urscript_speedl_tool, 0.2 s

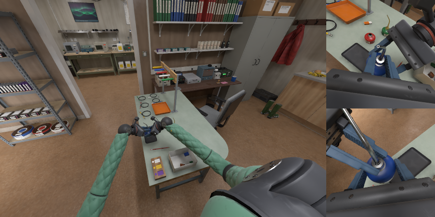R -126 706 611, -73 66 14, 19 0 98, 69. L -128 667 609, 58 57 58, 71 0 -71, 23. Camera 857, 0 60 80, 100 0 0

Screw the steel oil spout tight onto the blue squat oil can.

speedl(in_tool([0.000, 0.006, 0.002, 0.55, 0.00, -0.50]), a=5) # right
rq_move(118) # right
speedl(in_tool([0.000, -0.003, 0.003, -0.59, -0.01, 0.42]), a=5) # left
rq_move(215) # left
